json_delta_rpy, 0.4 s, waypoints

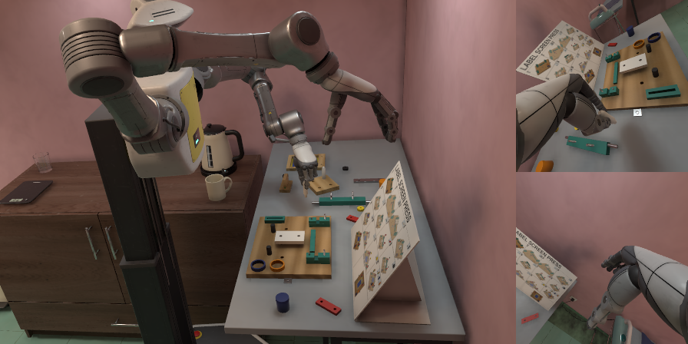R 535 -410 555, 0 0 -100, 100 0 0, 104, tips 9 -10 133, 25 112 135, 7 113 135, -11 113 131. L 444 187 122, 1 1 -100, -39 92 0, 3, tips 16 -36 134, 17 -63 136, 7 -49 68, -11 -47 60. Base. Camera 399 -1259 922, -7 89 -45, 99 3 -11

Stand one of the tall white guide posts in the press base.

{"right": {"position": {"x": 0.0, "y": -0.3, "z": -0.1}, "rotation": {"roll": 0.2, "pitch": 0.0, "yaw": 0.0}}, "left": {"position": {"x": -57.4, "y": -89.8, "z": -5.8}, "rotation": {"roll": -0.3, "pitch": 0.7, "yaw": -32.1}, "grip": 0.00, "thumb": {"thumb_x": 0.7, "thumb_y": -14.5, "thumb_z": -4.4}, "index": {"index_x": 1.9, "index_y": 13.6, "index_z": -4.8}, "middle": {"middle_x": -0.1, "middle_y": 0.0, "middle_z": -0.1}, "ring": {"ring_x": 0.0, "ring_y": -0.1, "ring_z": 0.0}}}
